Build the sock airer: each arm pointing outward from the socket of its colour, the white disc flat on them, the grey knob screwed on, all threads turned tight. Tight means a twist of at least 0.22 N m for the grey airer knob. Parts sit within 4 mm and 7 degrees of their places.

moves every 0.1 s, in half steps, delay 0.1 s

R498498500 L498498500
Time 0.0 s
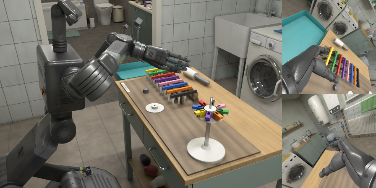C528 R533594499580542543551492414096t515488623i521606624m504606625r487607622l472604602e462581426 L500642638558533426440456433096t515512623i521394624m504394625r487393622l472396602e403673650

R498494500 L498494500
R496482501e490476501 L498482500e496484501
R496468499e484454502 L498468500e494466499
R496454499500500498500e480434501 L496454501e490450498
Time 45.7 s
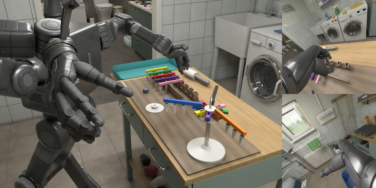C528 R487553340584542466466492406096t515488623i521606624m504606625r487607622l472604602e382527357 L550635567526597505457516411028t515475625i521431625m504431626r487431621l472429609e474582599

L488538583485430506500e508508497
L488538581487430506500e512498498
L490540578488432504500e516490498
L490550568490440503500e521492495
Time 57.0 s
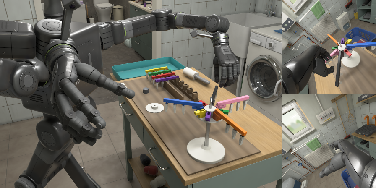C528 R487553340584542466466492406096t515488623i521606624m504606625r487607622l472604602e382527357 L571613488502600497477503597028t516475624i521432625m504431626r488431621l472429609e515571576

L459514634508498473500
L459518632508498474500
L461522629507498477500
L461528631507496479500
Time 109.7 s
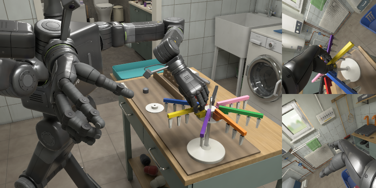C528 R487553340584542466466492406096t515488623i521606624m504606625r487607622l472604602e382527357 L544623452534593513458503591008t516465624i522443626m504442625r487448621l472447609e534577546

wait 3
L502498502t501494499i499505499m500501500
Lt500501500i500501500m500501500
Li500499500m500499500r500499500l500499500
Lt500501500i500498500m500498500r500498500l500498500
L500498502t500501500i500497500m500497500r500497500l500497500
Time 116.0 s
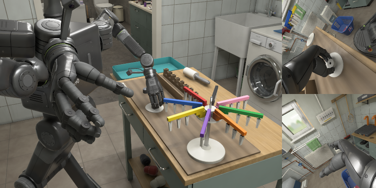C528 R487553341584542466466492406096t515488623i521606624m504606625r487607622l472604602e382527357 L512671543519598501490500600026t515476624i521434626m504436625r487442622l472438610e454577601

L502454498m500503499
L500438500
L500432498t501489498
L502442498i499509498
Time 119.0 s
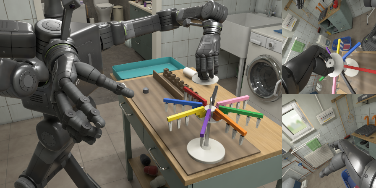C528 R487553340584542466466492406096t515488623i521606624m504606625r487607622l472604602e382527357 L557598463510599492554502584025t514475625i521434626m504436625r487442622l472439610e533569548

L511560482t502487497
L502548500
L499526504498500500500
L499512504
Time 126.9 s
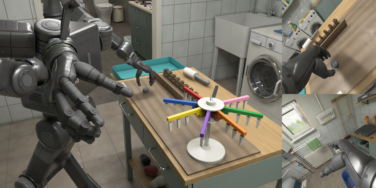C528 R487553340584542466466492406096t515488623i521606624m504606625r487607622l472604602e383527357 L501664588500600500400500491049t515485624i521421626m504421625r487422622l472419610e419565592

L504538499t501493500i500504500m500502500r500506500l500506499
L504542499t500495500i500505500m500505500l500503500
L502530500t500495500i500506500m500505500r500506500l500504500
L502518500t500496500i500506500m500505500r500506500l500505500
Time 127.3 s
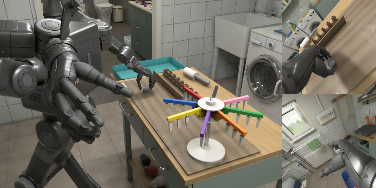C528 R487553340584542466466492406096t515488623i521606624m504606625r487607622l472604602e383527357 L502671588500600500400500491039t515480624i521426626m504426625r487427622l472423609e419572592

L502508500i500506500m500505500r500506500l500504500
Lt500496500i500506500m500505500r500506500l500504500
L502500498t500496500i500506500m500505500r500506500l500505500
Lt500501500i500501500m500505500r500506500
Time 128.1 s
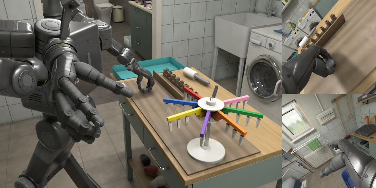C528 R487553340584542466466492406096t515488623i521606624m504606625r487607622l472604602e383527357 L502672588500600500400500491030t515478625i521433626m504434625r487442621l472437609e419574592

L502484500t500491499i500505499
L502468498i499505499m500501500
L500452498i499507499m500503500
L502438498t501492498m500503499
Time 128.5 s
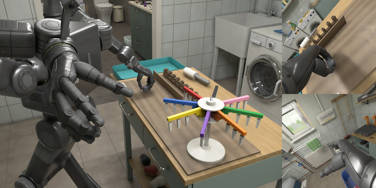C528 R487553341584542466466492406096t515488623i521606624m504606625r487607622l472604602e383527357 L502666588500600500400500491028t514476625i521432626m504433625r487440621l472437609e419568592

L502432498
L502442498t502491498i500507498
L502458498
L502478498
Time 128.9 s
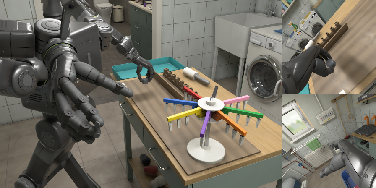C528 R487553340584542466466492406096t515488623i521606624m504606625r487607622l472604602e383527357 L502655588500600500400500491027t515476624i521433626m504434625r487440621l472437609e420555590

hold
hold
hold
hold
L515492490502496498500
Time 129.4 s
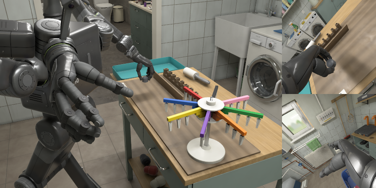C528 R487553340584542466466492406096t515488623i521606624m504606625r487607622l472604602e383527357 L502654588500600500400500491027t515476624i522433626m504434625r487440621l472437609e420554590

L531482475501492496500
L558468453501488492500e493550507
L579456436500482490500e523548521
L598448423500480486500e545566530
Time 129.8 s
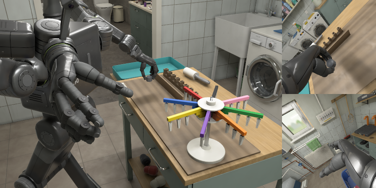C528 R486553340584542466466492406096t515488623i521606624m504606625r487607622l472604602e383527357 L511649580505600501402505483027t515476624i522433626m504434625r487440621l472437609e420563592

L605444418498478484500t500490498i499508498
L607444415498476484500t500489498
L601444416498476486500t501488498i499509498
L600444414498476486500
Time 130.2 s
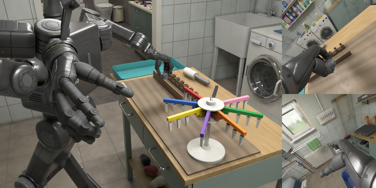C528 R487553340584542466466492406096t515488623i521606624m504606625r487607622l472604602e383527357 L532638564515599501407514467027t514475624i521433626m504434625r487440621l472437609e438577599

L598444411496476488500
L596446409496474488500
L591446405496474488500
L588446398494472489500
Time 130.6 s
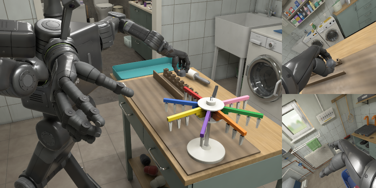C528 R487553341584542466466492406096t515488623i521606624m504606625r487607622l472604602e383527357 L551628546523597501415521451027t515475624i521433626m504433625r487440621l472437609e475579599

L581446393495472491500
L576446385493470493500e674454403
L567448381493470497500e657444385
L554448375494468499500e638442370
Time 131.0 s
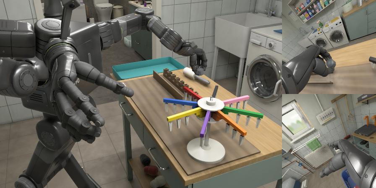C528 R487552340584542466466492406096t515488623i521606624m504606625r487607622l472604602e382527357 L567617524528596501428522434027t515475624i521433626m504433625r487440621l472437609e510570581

L541454370492468501500e616450359
L520458364491466505500e595446352
L501464360491466509500e572428344
L481468361492466513500e547412339
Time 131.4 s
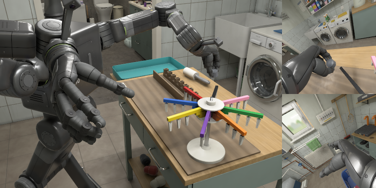C528 R487553340584542466466492406096t515488623i521606624m504606625r487607622l472604602e382527357 L572609498524597502445515418027t515475624i521433626m504433625r487440621l472437609e529559552

L467474361492466515500e524410337
L459476365494466517500e502414336
L460480368494466517500e484424339
L465492386496470515500e476448356
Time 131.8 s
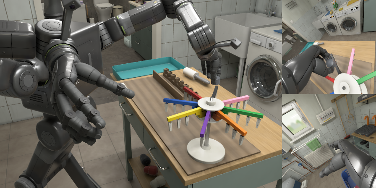C528 R487553340584542466466492406096t515488623i521606624m504606625r487607622l472604602e383527357 L565605471513599503465507407027t515475624i521433626m504433625r487440621l472437609e531542519

L472508409496476513500e479476384
L484522448e488496431
L495524482e498506472
L499516504
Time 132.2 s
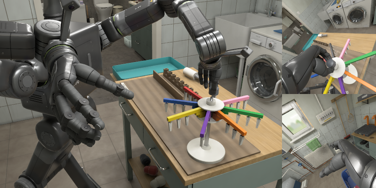C528 R487553339584542466466493406096t515488623i521606624m504606625r487607622l472604602e383527357 L561608458507600503475504403027t515475624i521433626m504433625r487440621l472437609e528539504

L499506506
hold
hold
hold
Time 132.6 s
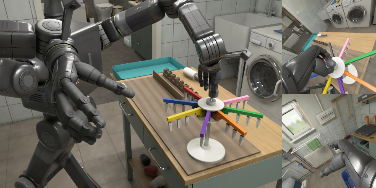C528 R487553340584542466466492406096t515488623i521606624m504606625r487607622l472604602e382527357 L561609459507600502475504403027t515475624i521433626m504433625r487440621l472437609e529540504

hold
hold
L499500508
hold
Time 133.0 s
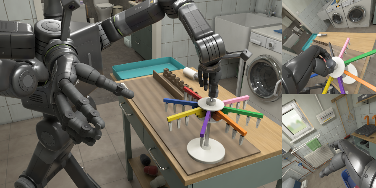C528 R487553340584542466466492406096t515488623i521606624m504606625r487607622l472604602e382527357 L561609459507600502475504403027t515475624i521433626m504433625r487440621l472437609e529540504

L499498504500498500500
hold
hold
hold
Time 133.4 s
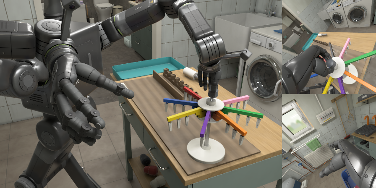C528 R487553340584542466466492406096t515488623i521606624m504606625r487607622l472604602e382527357 L560609459507600503475504403027t515475624i521433626m504433625r487440621l472437609e529540504

L494500503
L492502503
L492504503
L496508503
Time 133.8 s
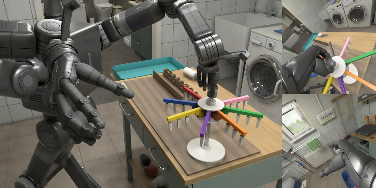C528 R487553340584542466466492406096t515488623i521606624m504606625r487607622l472604602e382527357 L559610459507600503475504403027t515475624i521433626m504433625r487440621l472437609e529540504

L498510502
L501512504
L501512504
L501510504
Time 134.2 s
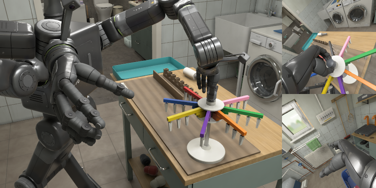C528 R487553340584542466466492406096t515488623i521606624m504606625r487607622l472604602e382527357 L559612459507600503475504403027t515475624i521433626m504433625r487440621l472437609e529541504

L498506502
hold
L498500502
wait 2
L500500502498546500500
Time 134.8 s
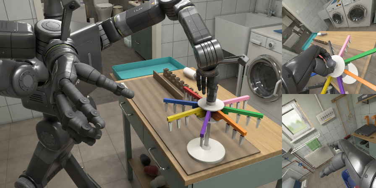C528 R487553340584542466466492406096t515488623i521606624m504606625r487607622l472604602e382527357 L559613459507600503475504403027t515475624i521433626m504434625r487440621l472437609e529542504

L501500504498592500500e495470559
L499500504498620500500t500490498i500510497m500502500
L499498504500620500500
L499500504500622500500e494494610
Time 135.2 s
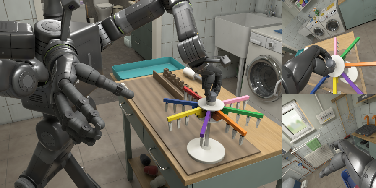C528 R487553340584542466466492406096t515488623i521606624m504606625r487607622l472604602e382527357 L559613459506600497419503441026t516474624i521433626m504433625r487440621l472437609e529537518

L500500502500622500500
L498500502500618498500e490520619
L498500502498614500500e492548623
L498498502498606500500
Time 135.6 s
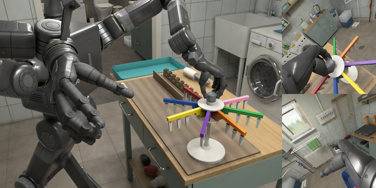C528 R487553340584542466466492406096t515488623i521606624m504606625r487607622l472604602e382527357 L559613459502600494402503518026t515474624i522433626m504433626r487440621l472437609e527541541

L501500504498598500500
L500500502498590500500
L500500502498582500500
L500500502498576500500
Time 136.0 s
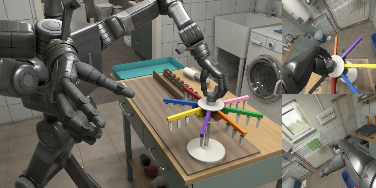C528 R487553340584542466466492406096t515488623i521606624m504606625r487607622l472604602e382527357 L559613459498600494432503573026t515474624i522433626m504433626r487440621l472437609e525549555

L500500502500572500500e508550515
L502498502500576500500e517570506
L502500502500580500500t500493498i499509498e521578495
L500500502498586500500t500494498i499508498
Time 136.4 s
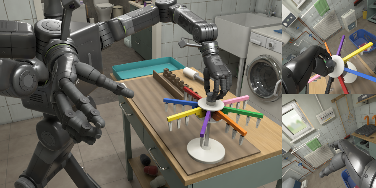C528 R487553340584542466466492406096t515488623i521606624m504606625r487607622l472604602e382527357 L559613459495600496476502597026t515474624i522433626m504433626r487440621l472437609e528561556

L500500502498596500500
L500500500498604500500t500492498e532528430
L500500500500612500500t500490498i499509497m500503499
L500498500500618498500
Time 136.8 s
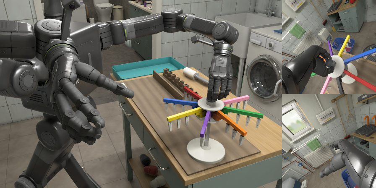C528 R487553340584542466466492406096t515488623i521606624m504606625r487607622l472604602e382527357 L559613459493600500543503590026t515474624i521433625m504433626r487440621l472437609e534568543

L498498500500622500500i500509498e525510373
L498498500500622500500
L498498500500606500500e507492382
L498498500500588500500
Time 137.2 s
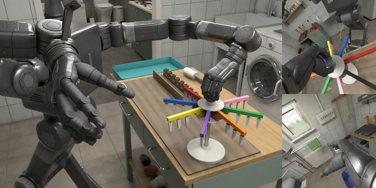C528 R487553340584542466466492406096t515488623i521606624m504606625r487607622l472604602e382527357 L559613459494600504594505533026t515475624i521434626m504434625r487440621l472437609e538569519

L498498500502574498500e493480424
L498500500502560498500e489464439
L498498500502536498500
L498498502
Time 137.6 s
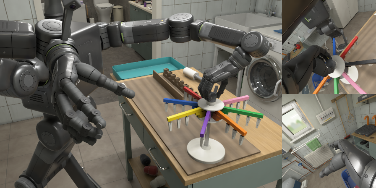C528 R487553340584542466466492406096t515488623i521606624m504606625r487607622l472604602e382527357 L559613459496600506600505493026t516475624i521434626m504434625r487440621l472437609e536564508

hold
hold
L499500504495494493500t499493499i499505499m500501500
L499502504488488490500t500499500i500501500m500501500
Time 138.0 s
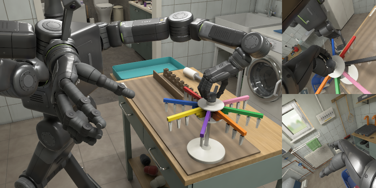C528 R487553340584542466466492406096t515488623i521606624m504606625r487607622l472604602e382527357 L559613459497600505600504493026t516475624i521434626m504434625r487440621l472437609e537564509

L499502506489484492500t500501500i500499500m500499500r500499500l500499500
L501504504495478497500t501501500i500498500m500498500r500498500l500498500
L500502502500444498500t501502500i500498500m500497500r500497500l500497500e502498552
L500500502500408500500t500502500i500497500m500497500r500497500l500497500
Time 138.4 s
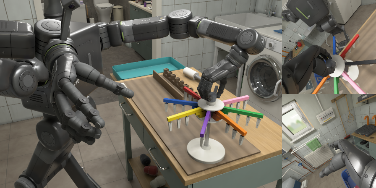C528 R487553340584542466466492406096t515488623i521606624m504606625r487607622l472604602e382527357 L559614459500600500599500513030t516477624i522432626m504432625r487438621l472436609e537564517

L499498504500388500500t500507500i500491500m500492500r500490500l500490500e491490613
L499498504498382500500t499505500r500487500l500488500
L497496505498380500500i500494500l501489500e473480617
L496496503498382500500r500494500
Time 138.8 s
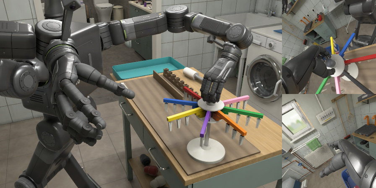C528 R487553340584542466466492406096t515488623i521606624m504606625r487607622l472604602e382527357 L559614459500600501562499579044t515483624i522423626m504424626r487426621l472424610e534562539

L498496500498388498500e464464586
L498496498498396498500
L498496498498406498500
L498496498498416500500e472436516
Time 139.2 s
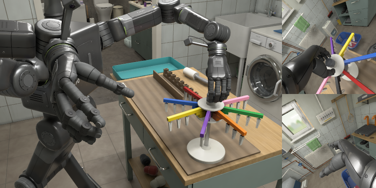C528 R487553340584542466466492406096t515488623i521606624m504606625r487607622l472604602e382527357 L559614459500600501495499600045t515483624i522423626m504424626r487424621l473422610e528554552

L500498500498424500500
L500498500500428500500e475418480
L498498500500430500500e482438476
L498498500500430502500e495470479
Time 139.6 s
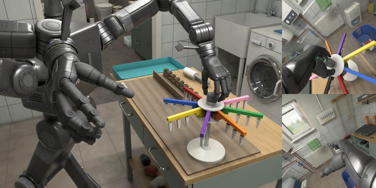C528 R487553340584542466466492406096t515488623i521606624m504606625r487607622l472604602e382527357 L559614459500600501447500585045t515483624i522423626m504424626r487424621l473422610e523540550

L500498500500430500500e508504485
L502500500500418500500e523528478
L504498499500404500500e528524457
L504498499498390500500
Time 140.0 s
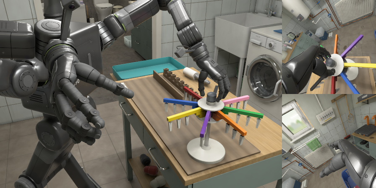C528 R487553340584542466466492406096t515488623i521606624m504606625r487607622l472604602e382527357 L559614459499600501411499545045t515483624i522423626m504424626r487424621l473422610e527543545

L502498500500384498500
L502498498500382498500e513476387
L500500500500380500500
L500500502500380502500e505494388
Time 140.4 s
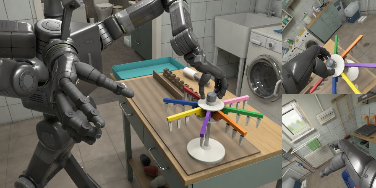C528 R487553340584542466466492406096t515488623i521606624m504606625r487607622l472604602e382527357 L560614459501600499405500468045t515483624i522423626m504424626r487424621l473422610e530539526

L500500502502382502500t500498500i499503500m500502500r500501500
L501498504502380502500t500494500i499507500m500505500r500505500l500503500
L501500504500382502500t500494500m500505500e503526423
L500500502500416500500t500495500i500507500m500506500r500504500l500503500
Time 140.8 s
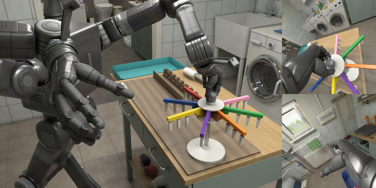C528 R487553340584542466466492406096t515488623i521606624m504606625r487607622l472604602e382527357 L560614459500600500458500409035t515479624i521429626m504428626r487427621l473424609e531543508

L500498502500460500500t500496500i500507500m500506500r500504500l500504500
Lt500496500i500507500m500506500r500504500
Lt500496500i500502499m500506500r500504500l500504500
L498498502500502500500t500499500i500504499m500501500r500505500l500505500
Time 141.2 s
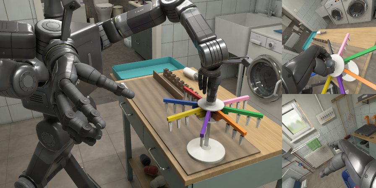C528 R487553340584542466466492406096t515488623i521606624m504606625r487607622l472604602e382527357 L560614459500600500475500403028t515477625i521433626m504434626r487432621l473428610e531544505

L498498502500504500500t500494498i500506498m500501499r500509500l500510500
L498498502500534500500t500489497i500508498m500502498l500509500
L498498502498576500500t500489497i500508498
L498498502498606500500t500489498e498476567
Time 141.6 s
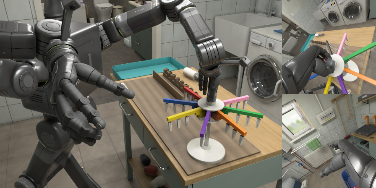C528 R487553339584542466466493406096t515488623i521606624m504606625r487607622l472604602e382527357 L560614459500600500453500412026t515475624i521434626m503434625r487441621l473438610e531542509

L496498503500618500500i499509498
L496498503500620498500t500489498m501503499e494486594
L498498502500622500500
L496498503500622500500e491510615
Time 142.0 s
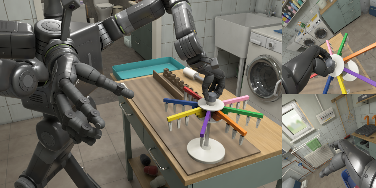C528 R487553340584542466466492406096t515488623i521606624m504606625r487607622l472604602e382527357 L560614458500600500403500474026t516475624i521434626m504434625r487441621l473438610e530540527

L496498503498620500500
L497498505498616500500e484528608
L499498504498606500500
L499498504500598500500
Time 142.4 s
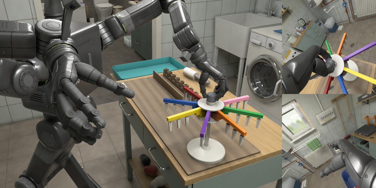C528 R487553340584542466466492406096t515488623i521606624m504606625r487607622l472604602e382527357 L559614459500600501413500550026t516474624i521433626m504433625r487441621l473438610e527545547

L499498504498590500500
L499498504498582500500
L500498502498578500500
L500498502500578502500
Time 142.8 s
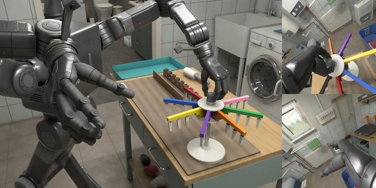C528 R487553340584542466466492406096t515488623i521606624m504606625r487607622l472604602e382527357 L559614459501600501455500589026t515475624i521433626m504433625r487441621l473438610e526552554

L501498504500580502500
L501500504500584502500
L501500504500592500500
L501500504500600500500e528536447
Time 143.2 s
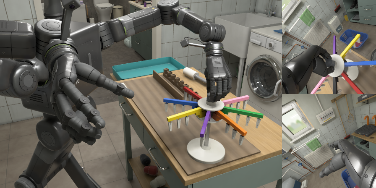C528 R487553340584542466466492406096t515488623i521606624m504606625r487607622l472604602e382527357 L559614459500600501510499599026t515475624i521433626m504433625r487441621l473438610e530561551

L501500504500610500500
L500500502500618500500e532520402
L500500502500622500500
L500498502500620500500e520506380
